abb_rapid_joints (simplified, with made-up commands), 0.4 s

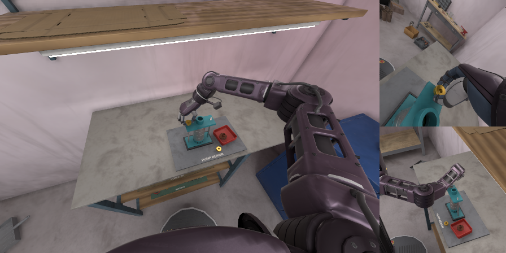R joints 87 37 -95 88 118 -60 -58, 491 -49 1094, 0 0 -100, -16 99 0, 20, tips 13 22 105, 20 54 105, 6 55 105, -9 35 47, -18 35 43. Torso joints 810. Base. Head -7 52. Camera 127 -11 1525, 62 -7 -78, -12 -99 0
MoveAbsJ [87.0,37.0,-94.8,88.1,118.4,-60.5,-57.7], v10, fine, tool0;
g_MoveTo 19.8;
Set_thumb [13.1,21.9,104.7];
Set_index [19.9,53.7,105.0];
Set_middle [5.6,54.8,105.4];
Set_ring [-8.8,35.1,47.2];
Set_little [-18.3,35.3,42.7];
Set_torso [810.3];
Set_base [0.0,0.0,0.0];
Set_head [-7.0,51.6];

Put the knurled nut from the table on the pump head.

MoveAbsJ [96.5,42.9,-108.8,108.5,82.8,-38.3,11.1], v300, fine, tool0;
g_MoveTo 4.8;
Set_thumb [13.9,37.3,100.6];
Set_index [18.8,47.4,103.2];
Set_middle [5.2,46.5,102.5];
Set_ring [-9.0,35.3,47.2];
Set_little [-18.0,35.3,42.5];
